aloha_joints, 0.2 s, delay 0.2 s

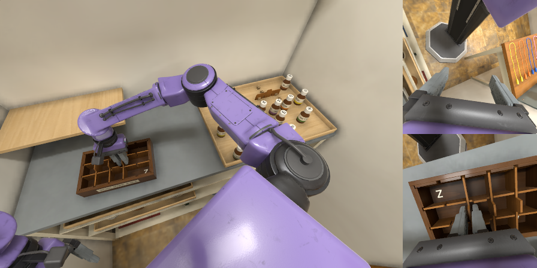R joints 93 16 71 77 -48 -88 112, 516 -17 60, -13 7 -99, 48 88 0, 15. L joints 167 0 10 139 22 -68 66, 239 200 165, -50 1 -86, -54 77 32, 94. Torso joints 736. Base. Head -44 55. Camera 102 -50 641, 41 -40 -82, -69 -72 0
[2.909, 0.000, 0.175, 2.424, 0.378, -1.185, 1.149, 1.00, 1.626, 0.271, 1.247, 1.347, -0.845, -1.531, 1.956, 0.16, 0.736, 0.000, 0.000, 0.000, -0.768, 0.963]

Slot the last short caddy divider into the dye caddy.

[2.913, 0.000, 0.178, 2.424, 0.381, -1.190, 1.153, 1.00, 1.749, 0.474, 1.259, 1.548, -0.764, -1.634, 1.944, 0.16, 0.735, 0.000, 0.000, 0.000, -0.767, 0.963]
